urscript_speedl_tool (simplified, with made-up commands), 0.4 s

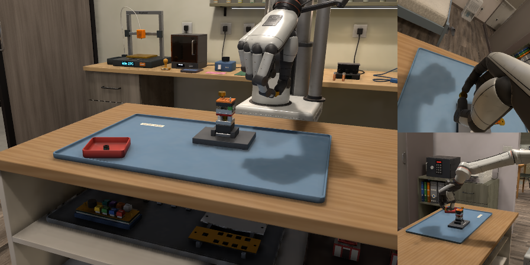R 170 174 815, 3 100 1, -67 3 -74, 3, tips 24 48 155, 25 83 157, 9 63 92, -14 60 82, -31 59 74. Base. Camera 312, 0 30 95, 100 -1 0

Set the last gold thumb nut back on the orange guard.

speedl(in_tool([-0.201, 0.042, -0.009, -0.01, 0.02, 0.66]), a=5)
rq_move(255)
set_thumb([0.000, 0.000, 0.000])
set_index([0.000, 0.000, 0.000])
set_middle([0.000, 0.000, 0.000])
set_ring([0.000, 0.000, 0.000])
set_little([0.000, 0.000, 0.000])
set_base([0.000, 0.000, 0.000])
